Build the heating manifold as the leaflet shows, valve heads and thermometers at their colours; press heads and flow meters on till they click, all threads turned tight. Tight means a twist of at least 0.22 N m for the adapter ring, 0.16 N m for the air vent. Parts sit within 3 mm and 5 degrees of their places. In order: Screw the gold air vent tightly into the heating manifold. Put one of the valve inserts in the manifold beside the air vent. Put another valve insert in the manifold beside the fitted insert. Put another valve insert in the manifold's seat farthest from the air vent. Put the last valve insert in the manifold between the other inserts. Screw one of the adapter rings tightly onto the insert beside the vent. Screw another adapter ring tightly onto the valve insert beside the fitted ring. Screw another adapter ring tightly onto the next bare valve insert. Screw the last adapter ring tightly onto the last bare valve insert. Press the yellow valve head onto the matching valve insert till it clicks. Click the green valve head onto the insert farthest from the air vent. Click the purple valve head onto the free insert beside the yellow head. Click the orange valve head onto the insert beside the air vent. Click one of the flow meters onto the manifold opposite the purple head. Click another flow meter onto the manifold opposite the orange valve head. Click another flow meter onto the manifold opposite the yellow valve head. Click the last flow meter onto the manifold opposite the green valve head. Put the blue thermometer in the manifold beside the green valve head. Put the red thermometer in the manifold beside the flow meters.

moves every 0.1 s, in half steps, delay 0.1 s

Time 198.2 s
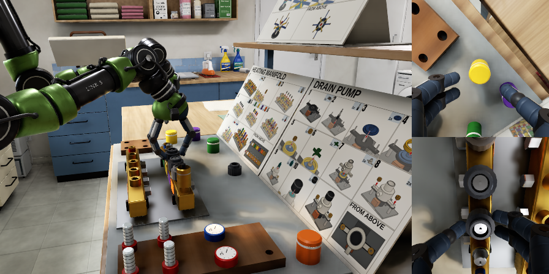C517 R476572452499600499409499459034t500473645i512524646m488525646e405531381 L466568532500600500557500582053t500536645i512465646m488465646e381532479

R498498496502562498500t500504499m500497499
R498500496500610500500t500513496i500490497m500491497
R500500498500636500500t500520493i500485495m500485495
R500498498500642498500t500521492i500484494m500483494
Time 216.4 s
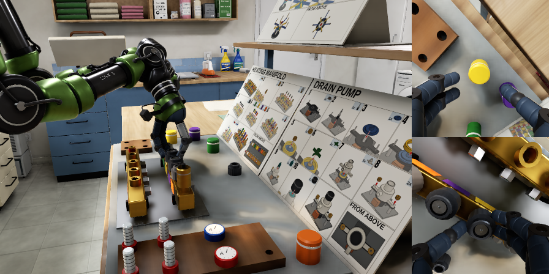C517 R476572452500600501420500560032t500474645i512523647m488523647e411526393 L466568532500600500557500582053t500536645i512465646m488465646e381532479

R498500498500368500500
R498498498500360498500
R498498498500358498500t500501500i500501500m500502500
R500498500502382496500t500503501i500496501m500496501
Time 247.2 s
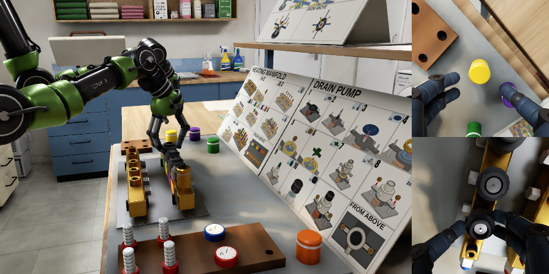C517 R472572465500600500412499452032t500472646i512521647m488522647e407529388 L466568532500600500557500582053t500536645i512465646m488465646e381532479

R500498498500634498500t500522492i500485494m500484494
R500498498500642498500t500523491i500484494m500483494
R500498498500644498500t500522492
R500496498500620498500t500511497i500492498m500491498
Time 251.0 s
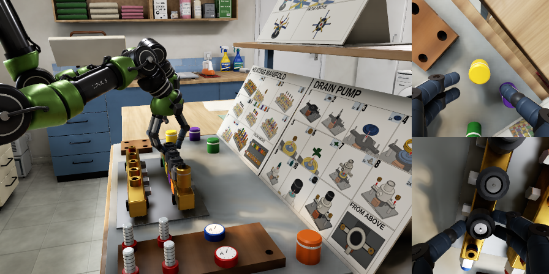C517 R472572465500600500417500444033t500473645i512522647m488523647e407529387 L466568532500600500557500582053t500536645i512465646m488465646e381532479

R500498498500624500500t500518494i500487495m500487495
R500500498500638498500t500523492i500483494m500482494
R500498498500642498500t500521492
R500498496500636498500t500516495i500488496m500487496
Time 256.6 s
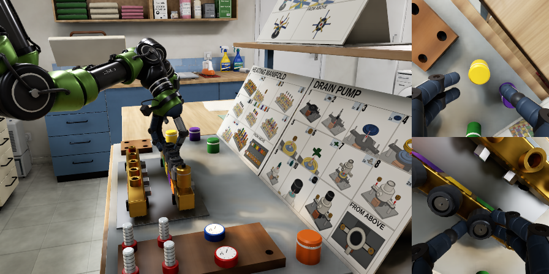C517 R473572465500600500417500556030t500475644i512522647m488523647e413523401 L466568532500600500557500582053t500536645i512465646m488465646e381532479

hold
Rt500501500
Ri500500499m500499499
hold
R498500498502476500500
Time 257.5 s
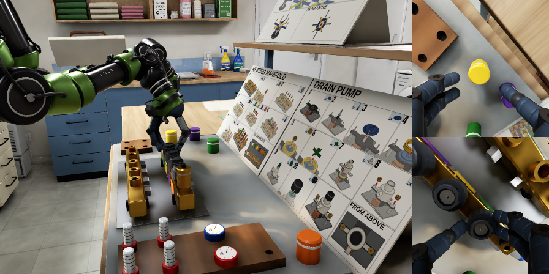C517 R473572465499600500405499530034t500474644i512524646m488525646e410525397 L467568532500600500557500582053t500536645i512465646m488465646e381532479

R498498500502358498500
R500498500502384498500t500498501i500496500m500496500
R500498500502428498500t500498501
R500498498502494498500i500499501m500496501
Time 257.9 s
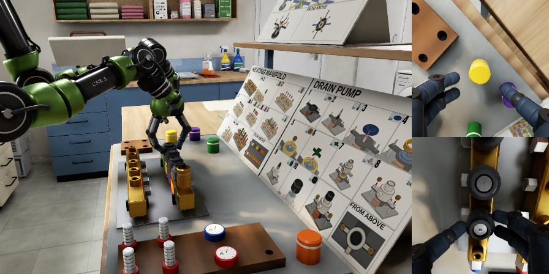C517 R473572465500600499415499447034t500473645i512523646m488523646e407529387 L466568532500600500557500582053t500536645i512465646m488465646e381532479

R498498496502562500500t500503499i500497499m500498499
R500500496500610500500t500513496i500491497m500492497
R500500498500634500500t500520493i500485495m500486495
R500498498500642498500t500521493i500485495m500484495
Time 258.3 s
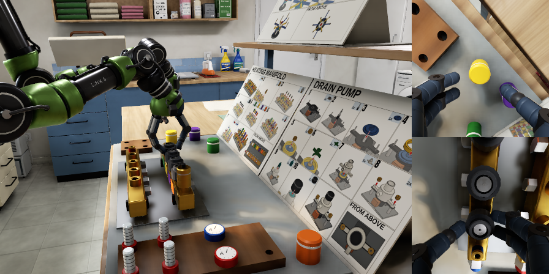C517 R473572465499600500403499477029t500475644i512521646m488522646e408528391 L466568532500600500557500582053t500536645i512465646m488465646e381532479

R498498498500644498500i500484494m500483494
R500498496498620498500t500510498i500492498m500491498
R500498496498574498500t500499500i500500501m500500501
R500498498498508498500t500498500i500502500m500502500
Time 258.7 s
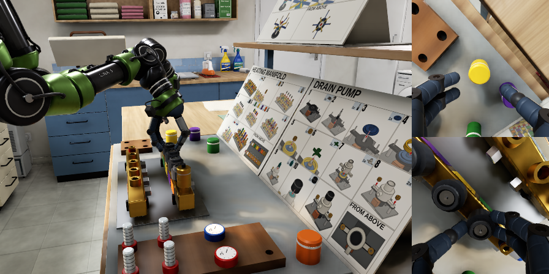C517 R472572465499600501411499545028t500476644i512521646m488522646e412524399 L466568532500600500557500582053t500536645i512465646m488465646e381532479

R500498498500440500500t500497500i500502500
R500500498500392500500i500501499m500501499
R500500498500368500500
R498498498500360498500t500501500
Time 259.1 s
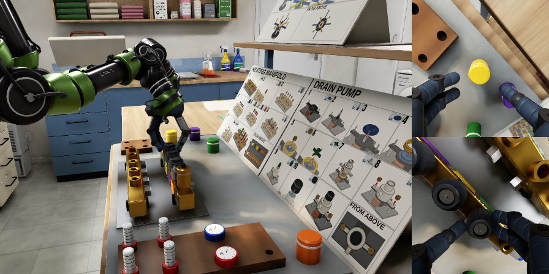C517 R473572465499600500402499520034t500473644i512524646m488524646e409526394 L467568532500600500557500582053t500536645i512465646m488465646e381532479

R498498500500358498500t500502500
R500496500502382496500t500503501i500497501m500501501
R500498500504428498500t500498501
R500498498502494498500t500499501i500501501
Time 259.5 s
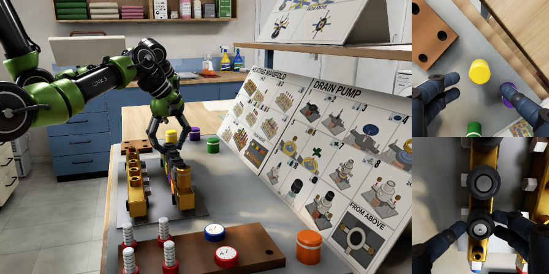C517 R472572465500600499412499453033t500473645i512523646m488524646e407529388 L466568532500600500557500582053t500536645i512465646m488465646e381532479

R498500496502562500500t500506498i500495498m500494498
R498498496500608500500t500515495i500489496m500488496
R498498498500634500500t500522492i500483494m500483495
R498498498500642498500i500485495m500486496
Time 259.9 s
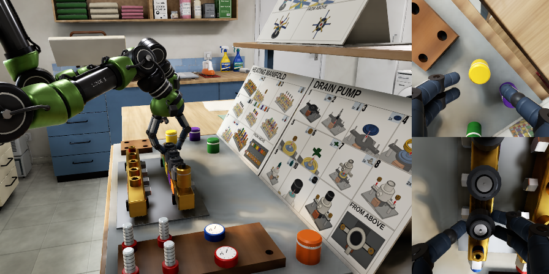C517 R473572465499600500405499468030t500475645i512522646m488522645e407529389 L466568532500600500557500582053t500536645i512465646m488465646e381532479

R498498496500644498500i500484495m500485496
R498496496500618498500t500510497i500492498m500493498
R500496496498572498500t500499500i500499500m500500499
R500498496498506500500t500498500i500501500m500501500
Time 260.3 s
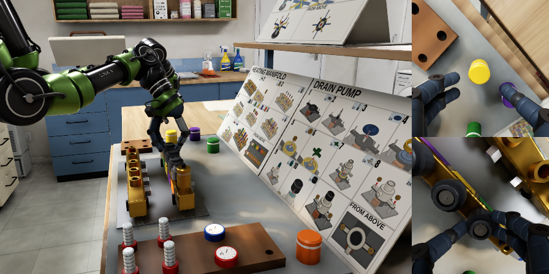C517 R473572465500600501414499551029t500476644i512522646m488522646e412523400 L466568532500600500557500582053t500536645i512465646m488465646e381532479

R500498498498438500500t500498500i500502500m500502500
R498498498500390500500m500501500
R498498498500366500500t500499500
R498498498500358498500
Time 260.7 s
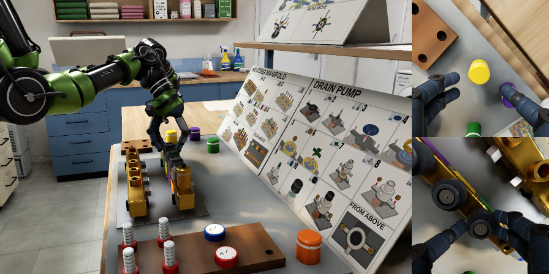C517 R473572465499600500405499530034t500474644i512524646m488524646e411525397 L466568532500600500557500582053t500536645i512465646m488465646e381532479

R500498500502358498500
R500498502502382498500t500498501i500496500m500497501
R500498500504428498500
R500498498502494498500i500496500m500497501
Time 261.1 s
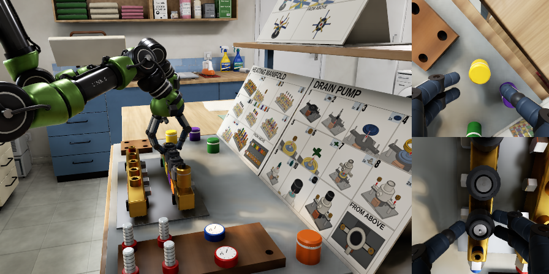C517 R472572465499600499412499453034t500472645i512523646m488524646e407529388 L466568532500600500557500582053t500536645i512465646m488465646e381532479

R498498496502562500500t500504499i500497499m500498499
R500498498500610500500t500513496i500491497m500492497
R500498500500634498500t500521493i500486495m500485495
R500498498500642498500t500520493i500485495m500485495
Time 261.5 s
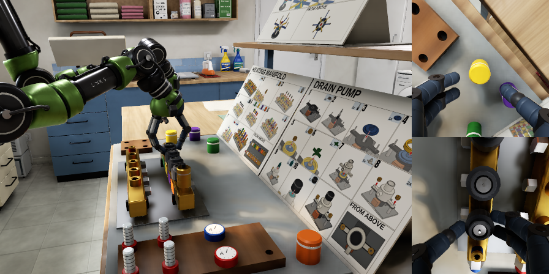C517 R472572465499600500405499468031t500473644i512520646m488522646e407529389 L466568532500600500557500582053t500536645i512465646m488465646e381532479

R500498498500644498500t500520493i500484494m500483494
R500498496500620498500t500509498i500492498m500491498
R500496496498574498500t500499500i500500501m500501500
R500498498498508498500t500498500i500501500m500502500
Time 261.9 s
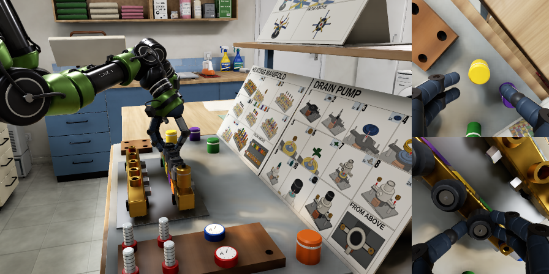C517 R472572465499600501411499545028t500476644i512520646m488522646e412524399 L466568532500600500557500582053t500536645i512465646m488465646e381532479

R500498498498440500500t500497500i500502500m500502500
R500500498500392500500i500501499
R500498498500366500500t500499500
R498498498500360498500t500501500
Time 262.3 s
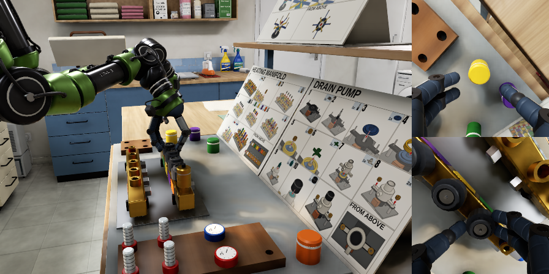C517 R473572465499600500404499530034t500473644i512523646m488524646e411525397 L467568532500600500557500582053t500536645i512465646m488465646e381532479

R498498500502358498500
R500498500502384498500t500502501i500496500m500495500
R500498500504428498500t500497502i500497501
R500498498502494498500i500502501m500495500
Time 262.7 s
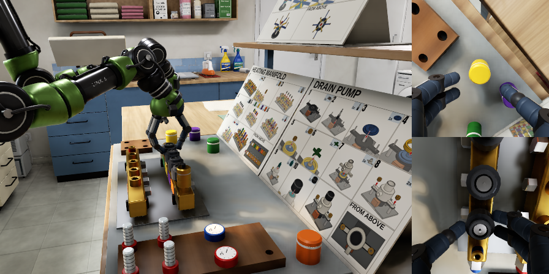C517 R472572465500600499412499453033t500473644i512523646m488524646e407529388 L466568532500600500557500582053t500536645i512465646m488465646e381532479

R498500496502562500500t500503499i500498499m500497499
R500500496500610500500t500513496i500491497m500491497
R500498498500634500500t500521493i500484495m500485495
R500498498500642498500t500521492i500485495m500483494
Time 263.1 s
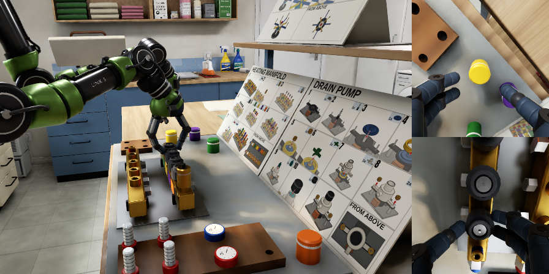C517 R472573465499600500405499468031t500474645i512522646m488521647e407529389 L466568532500600500557500582053t500536645i512465646m488465646e381532479

R500498496500642498500t500517494i500487496m500485495
R500496496500618498500t500519493i500485495m500483493
R500496496498574498500t500518494
Rm500481493
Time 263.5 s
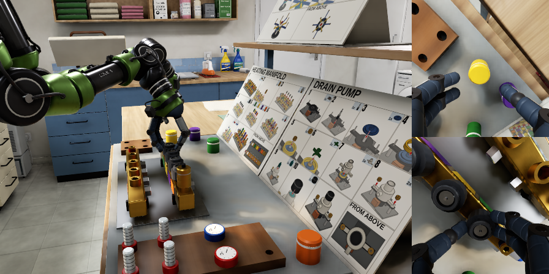C517 R472572465500600501411499545028t500477644i512520646m488522647e411524399 L466568532500600500557500582053t500536645i512465646m488465646e381532479

R502498498498512500500i500486495m500480493
hold
hold
R502498498500500500500t500512496i500489497m500485495
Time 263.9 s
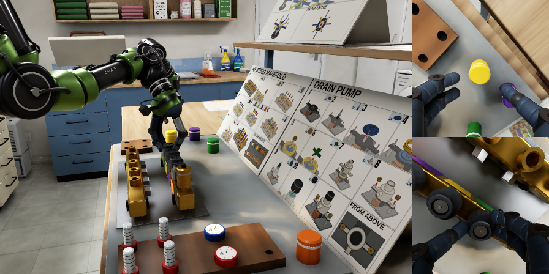C517 R472572465500600500418500558028t500477644i512520646m488523647e413522401 L466568532500600500557500582053t500536645i512465646m488465646e381532479

Rt500504499i500496499m500495499
R502498498502498500500t500499500i500501500m500501500
R502498498502490500500t500498500i500502500m500502500
R500498498502452500500t500498500i500502500m500502500
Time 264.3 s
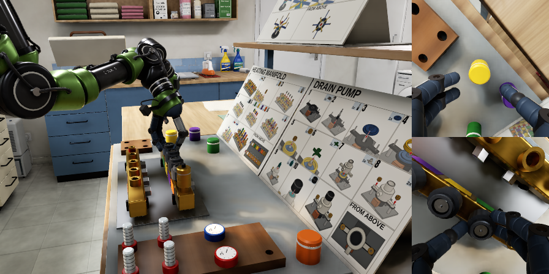C517 R472572465500600500418500557031t500476644i512522646m488525647e413522401 L466568532500600500557500582053t500536645i512465646m488465646e381532479

R500500500500410500500
R498500500500376500500
R498498498500364500500i500499499
R498498498502360498500
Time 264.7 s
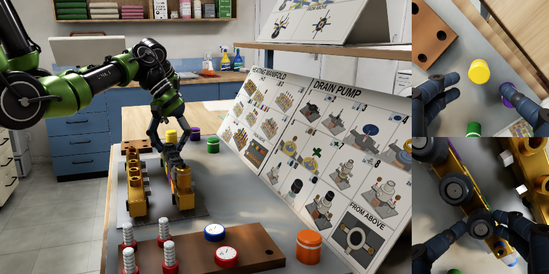C517 R473573465499600500400499509034t500474644i512524646m488526647e410526396 L467568532500600500557500582053t500536645i512465646m488465646e381532479

R498498500502366498500t500497502i500497501m500495500
R500498500502406496500m500494500
Ri500497501m500494500
Rt500501500i500499499m500499499
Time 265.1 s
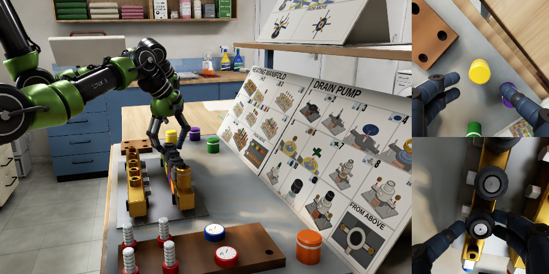C517 R473572465500600499417500444035t500471645i512524647m488523647e407529387 L466568532500600500557500582053t500536645i512465646m488465646e381532479

R500498498502506500500t500510497i500492497m500493497
R500498496502548502500t500518494i500486495m500486495
R500498496502592502500t500521492i500482494m500482494
R500498496500626500500
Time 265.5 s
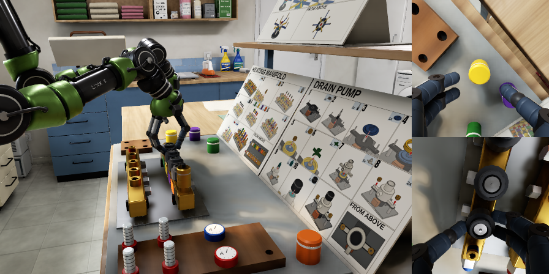C517 R473572465500600500412500453029t500475644i512521646m488522646e407529387 L466568532500600500557500582053t500536645i512465646m488465646e381532479

R498498498500638498500i500484495m500481494
R498498500500644498500t500518494i500486495m500480493
R500498500500638498500m500479492
R500498502498600498500i500489496m500478492
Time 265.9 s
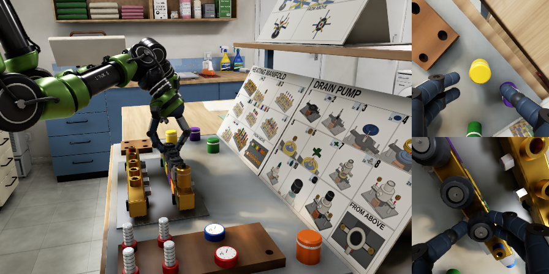C517 R472573464499600500404499528026t500477643i512516645m488524647e409526395 L466568531500600500557500582053t500536645i512465646m488465646e381532479

R504496506498556498500i500490496m500480493
R507496511500522498500
Rt500517494i500491497m500477493
hold
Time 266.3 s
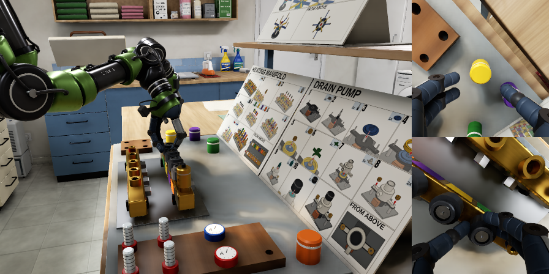C517 R471573463499600499418500557022t500479643i512512644m488525647e412523400 L466568531500600500557500582053t500536645i512465646m488465646e381532479

hold
Rt500509497i500496498m500488497 L500522502
R507498511502502498500t500500499i500500499m500499500 L502546504500498500500
R507498511502500498500t500498500i500502500m500501500 L500566504
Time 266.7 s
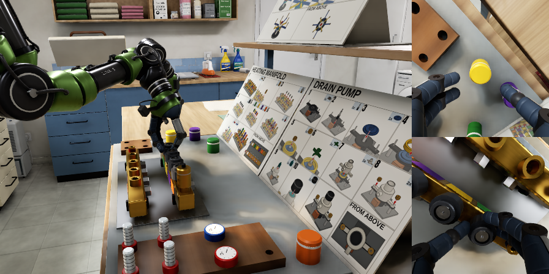C517 R471573463499600499418500557023t500479643i512512644m488526647e413523401 L466569531500600500557500582053t500536645i512465646m488465646e381532479

R507494511t500497500i500503500m500502500 L500572504t500496500i500504500m500504500
R507478511502500498500t500497500i500504500m500503499 L500562502t500495500i500505500m500505500
R507458511 L500550502t500495500
R505444512t500501500i500503500m500501500 L498528500t500495500i500505500m500505500
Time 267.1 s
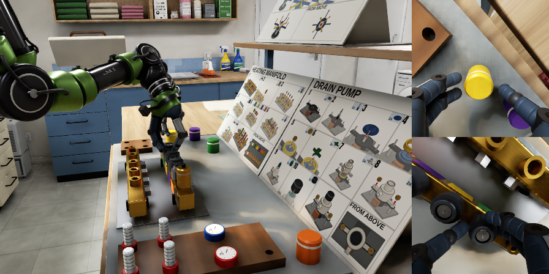C517 R472572463499600499417500556030t500475643i512516645m488529647e412523401 L467580532500600500557500582047t500532645i512468646m488469646e380532478

R502446506i500499499 Lt500495500i500504500m500505500
R498466498t500500501i500506501m500499500 L496502498t500495500i500505500m500505500
Rt500497502i500508502m500498500 Lt500495500i500504500m500505500
Rt500496502i500508502 Lt500495500i500504500m500505500
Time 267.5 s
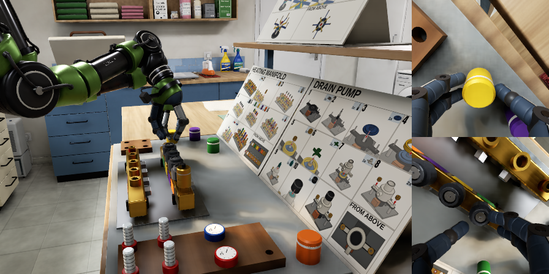C517 R473564465500600500417500556032t500476644i512520645m488529647e413522402 L467583533500600500557500582036t500527645i512473646m488474647e379532478

Ri500505501 Lt500501500i500504500m500499500
Rt500498501 Lt500494498i500504499m500505499
Ri500502500 Lt500482493i500513496m500514495
Lt500472488i500520493m500522492
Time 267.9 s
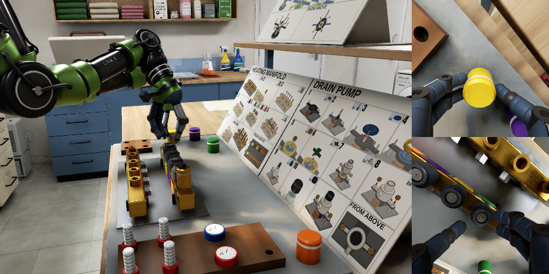C517 R473564465500600500417500556038t500472645i512526646m488528647e413522402 L467583532500600500557500582033t500525645i512475646m488475647e379532478

R498498496 L498492498
R510490481500498500500 L498470498i500521493m500522492
R523484462500496500500t500496500i500504500m500503499 L499444492
R546486433500494500500t500492500i500508500m500507499 L503424466500502500500t500474489i500522492m500523492
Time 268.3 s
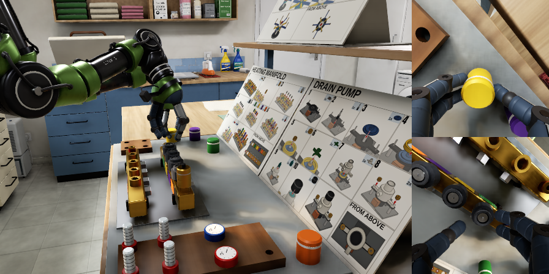C517 R474563463500600500417500556040t500471646i512528646m488528647e414522401 L466580532500600500557500582030t500523644i512475646m488476646e379532478

R564496409500492500500 L507418434498504500500
R575504392500492498500 L512432401498504502500t500473488i500523492m500524491
R580506384500492498500m500502500 L514450379498504502500t500472487i500524491m500525491
R580506384500492498500 L515466369498504502500
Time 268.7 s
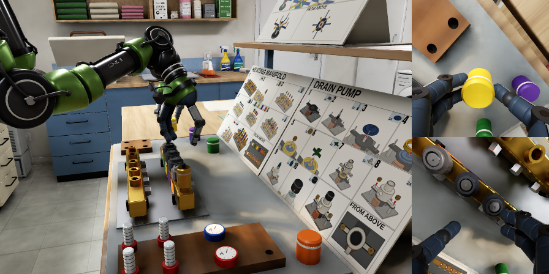C517 R484562449500600500415500552053t500464646i512534646m488535646e415525395 L468569521500600500558500581030t500523644i512475646m488476646e379532476

R582506384500492500500 L515472365498506502500
R581506386500492500500 L515472365
R581508386500492500500 L515472363498506502500
R579508386500492498500 L515472363
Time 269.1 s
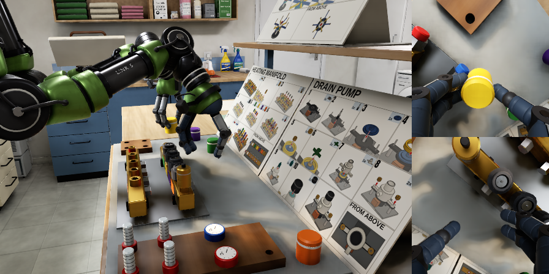C517 R498564430499600500412499548054t500464646i512535646m488535646e417527386 L471564499499600499560501580030t500523644i512475646m488476646e379533472

R579506386500492498500 L515472363498506502500
R579506386498490498500 L515472365
R581506386498490498500 L515472365498506502500
R581506386500490498500 L515472367
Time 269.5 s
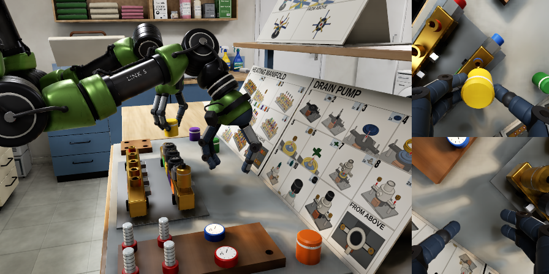C517 R512565411499600500410499543054t500464646i512535646m488535646e421527380 L474560476499600499563502578030t500523644i512475646m488476646e381532468

R579506386500492498500 L512474373496506502500
R579506386500492498500 L510488396
R579506386500492498500 L506502426
R579506388500492498500 L503508462
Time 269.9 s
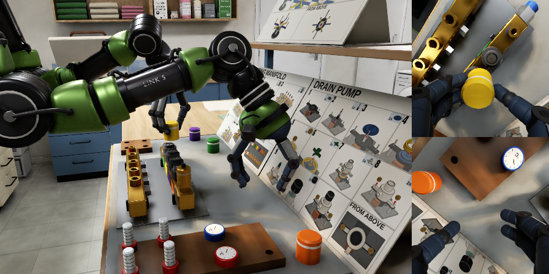C517 R526567392500600500408499539054t500464646i512535646m488535646e427525374 L476556455498600498565503576030t500523644i512475646m488476646e387531463

R577504394498492498500 L499504484
R564504409498494498500
R548502430498494498500
R527500458
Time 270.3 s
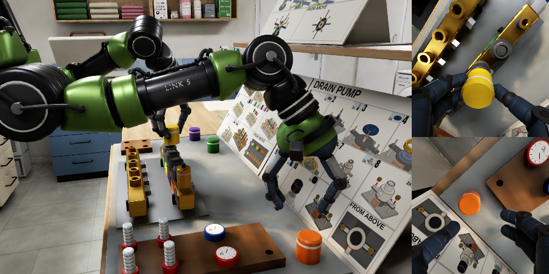C517 R540568373500600500406500534054t500464646i512535646m488535646e438520368 L477557452498600497565504576030t500523644i512475646m488476646e388530461

hold
Lt500473489
hold
hold
hold
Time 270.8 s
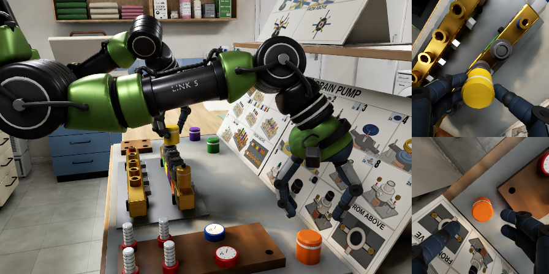C517 R542568370500600500406500533054t500464646i512535646m488535646e439520367 L476557452498600497565504576030t500523644i512475646m488476646e388530461

L498500502
R496498504
R496498506 L496500504
hold
hold
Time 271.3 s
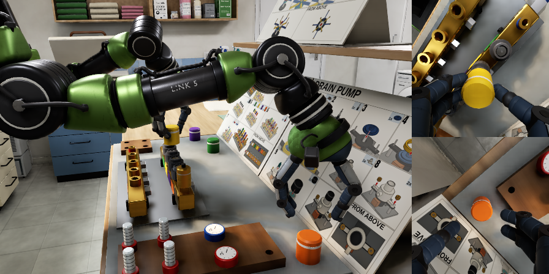C517 R542568371500600500406500533054t500464646i512535646m488535646e439520367 L476558452498600497565504576030t500523644i512475646m488476646e387530461

hold
hold
L498512500
L498524500
L498532500
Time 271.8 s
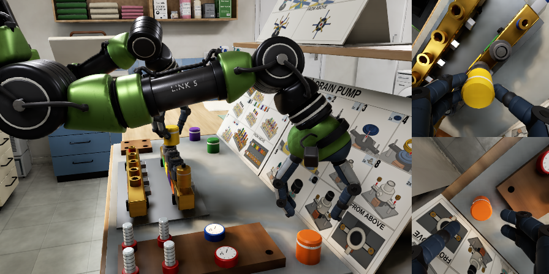C517 R542568371500600500406500533054t500464646i512535646m488535646e439520367 L476559452498600497565504576030t500523644i512475646m488476646e387531461

L498532502
L498530502
L498530502
L498528500
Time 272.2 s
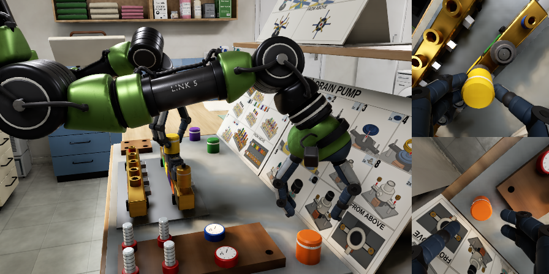C517 R542568371500600500406500533054t500464646i512535646m488535646e439520367 L477564452498600497565504576030t500523644i512475646m488476646e385531462

L498528500
L498530502t500471487i500523492m500524491
L498526502
L498516500
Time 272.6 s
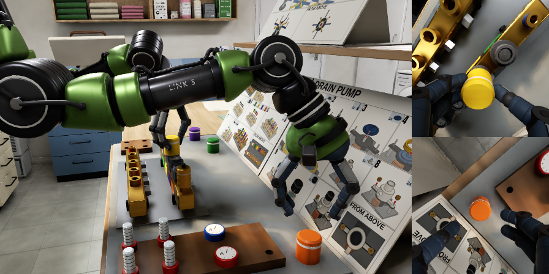C517 R541568371501600500406501533054t500464646i512535646m488535646e439520367 L476565453499600497565503576030t500522643i512475645m488475646e385531462

L498504500
L498496500
L498490500
R498498500 L496488500
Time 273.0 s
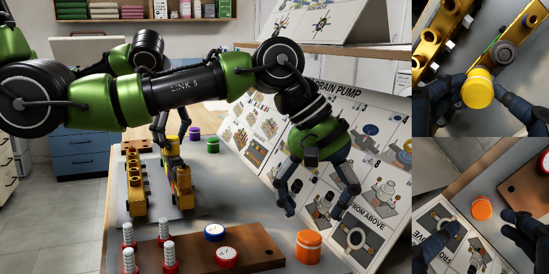C517 R542568371500600500406500533054t500464646i512535646m488535646e439520367 L477565453497600497565504576030t500522643i512475646m488475646e386531462

hold
hold
hold
L498492500t500485495i500512497m500513497
L498494500t500499500i500500501m500500501
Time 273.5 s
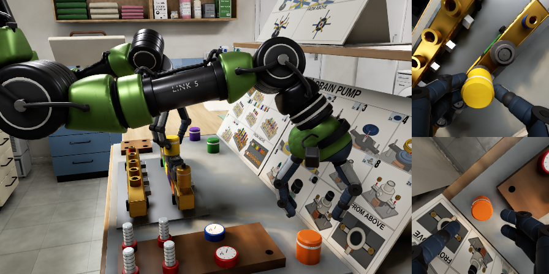C517 R542568371500600500406500533054t500464646i512535646m488535646e439520367 L476565453497600497565504576030t500523644i512475646m488475646e385531462

L498496500t500501500i500499500m500499500
L498494500t500502499i500498499m500498499
L498476500t500503499i500497499m500497499
L500452504t500503500i500496500m500496500
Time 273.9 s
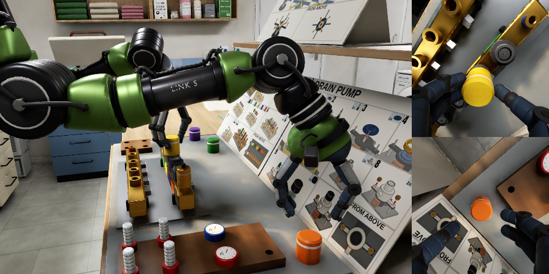C517 R542568371500600500406500533054t500464646i512535646m488535646e439520367 L476563452498600497565504576037t500526644i512472646m488472646e386531462

L505424514500502500500i500497500m500497500
L511414533500504500500t500505501i500496500m500496500
L527442560502508500500t500507501i500496500m500495500
L539484587502508500500i500496500
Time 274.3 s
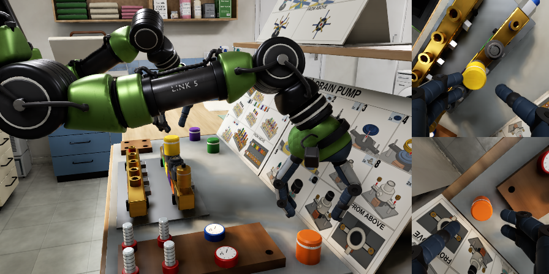C517 R542568371500600500406500533054t500464646i512535646m488535646e439520367 L478552455498600497566504575044t500530644i512468646m488469646e389530462

L548522604502508500500t500504500
L551536610502508498500t500503500
L551542610502510496500
L551542610502510496500
